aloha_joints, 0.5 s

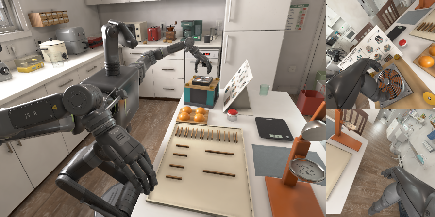R joints 71 125 -37 131 100 -73 37, 274 -455 1068, 0 0 -100, 94 -35 0, 96, tips 15 -12 123, 21 106 124, 4 106 125, -13 107 122, -28 104 102. L joints 96 94 -73 77 105 -74 -31, 408 619 986, 1 0 -100, -97 24 -1, 70, tips 15 -4 124, 24 -89 125, 7 -89 125, -10 -40 66, -21 -39 59. Torso joints 219. Base. Camera 444 -799 1452, -21 86 -47, 98 20 -6
[1.675, 1.643, -1.275, 1.349, 1.835, -1.286, -0.547, 0.73, 0.015, -0.004, 0.124, 0.024, -0.089, 0.125, 0.007, -0.089, 0.125, -0.010, -0.040, 0.066, -0.021, -0.039, 0.059, 1.239, 2.190, -0.648, 2.281, 1.754, -1.272, 0.642, 1.00, 0.015, -0.012, 0.123, 0.021, 0.106, 0.124, 0.004, 0.106, 0.125, -0.013, 0.107, 0.122, -0.028, 0.104, 0.102, 0.219, 0.000, 0.000, 0.000]

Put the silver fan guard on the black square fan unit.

[1.711, 1.805, -1.182, 1.678, 1.827, -1.369, -0.339, 0.73, 0.015, -0.004, 0.124, 0.023, -0.089, 0.125, 0.007, -0.089, 0.126, -0.010, -0.040, 0.066, -0.021, -0.039, 0.059, 1.238, 2.189, -0.648, 2.280, 1.753, -1.272, 0.643, 1.00, 0.015, -0.012, 0.123, 0.021, 0.106, 0.124, 0.004, 0.106, 0.125, -0.013, 0.107, 0.122, -0.028, 0.104, 0.102, 0.219, 0.000, 0.000, 0.000]
